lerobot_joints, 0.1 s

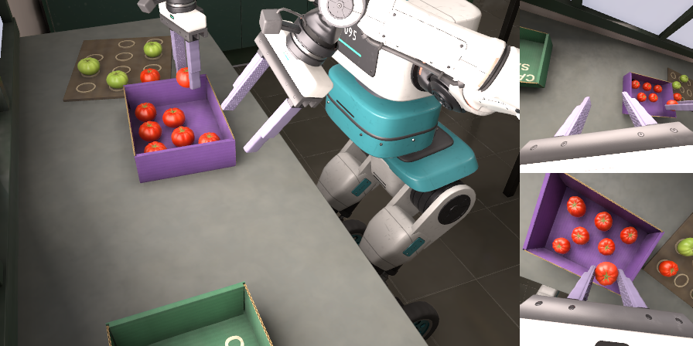R joints 121 34 -106 93 -65 91 42, 468 -165 112, 0 0 -100, 22 -97 0, 51. L joints 142 61 -111 109 -66 73 60, 481 222 224, 46 -32 -83, 10 -91 41, 75. Torso joints 215. Base. Camera 714 852 673, -30 -71 -63, -92 39 0
{"right_j1.pos": 121.4, "right_j2.pos": 34.2, "right_j3.pos": -106.0, "right_j4.pos": 92.6, "right_j5.pos": -64.6, "right_j6.pos": 91.5, "right_j7.pos": 42.1, "right_grip.pos": 40, "left_j1.pos": 142.2, "left_j2.pos": 61.1, "left_j3.pos": -111.3, "left_j4.pos": 109.0, "left_j5.pos": -66.3, "left_j6.pos": 72.7, "left_j7.pos": 59.5, "left_grip.pos": 59, "t1.pos": 215.1, "forward.pos": 0.0, "left.pos": 0.0, "turn_left.pos": 0.0}

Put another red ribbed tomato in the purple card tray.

{"right_j1.pos": 120.7, "right_j2.pos": 27.7, "right_j3.pos": -105.1, "right_j4.pos": 91.7, "right_j5.pos": -63.2, "right_j6.pos": 89.2, "right_j7.pos": 47.3, "right_grip.pos": 39, "left_j1.pos": 142.2, "left_j2.pos": 61.1, "left_j3.pos": -111.3, "left_j4.pos": 108.9, "left_j5.pos": -66.2, "left_j6.pos": 72.7, "left_j7.pos": 59.5, "left_grip.pos": 59, "t1.pos": 214.4, "forward.pos": 0.0, "left.pos": 0.0, "turn_left.pos": 0.0}
